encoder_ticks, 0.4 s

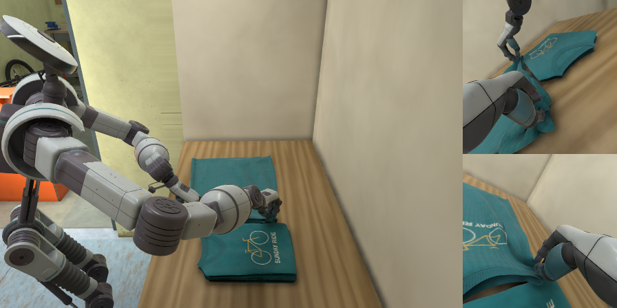R joints 92 63 -96 97 47 -19 38, 785 -325 71, 25 10 -96, 88 38 27, 2, tips 23 50 152, 30 72 154, 6 72 154. L joints 70 25 -86 120 20 -74 58, 498 -153 28, 3 -2 -100, -80 60 -3, 3, tips 22 -49 152, 30 -73 154, 6 -73 154. Torso joints 498. Base. Camera 163 -1316 994, 36 80 -48, 91 -42 -1
3091,2768,956,3147,2578,1826,2479,2,23,50,152,30,72,154,6,72,154,2850,2332,1073,3417,2273,1205,2705,3,22,-49,152,30,-73,154,6,-73,154,498,0,0,2048

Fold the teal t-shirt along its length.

3092,2767,955,3146,2580,1826,2477,18,21,37,153,30,78,155,6,78,154,2844,2341,1071,3430,2267,1202,2707,20,21,-37,153,30,-79,155,6,-80,155,498,0,0,2048
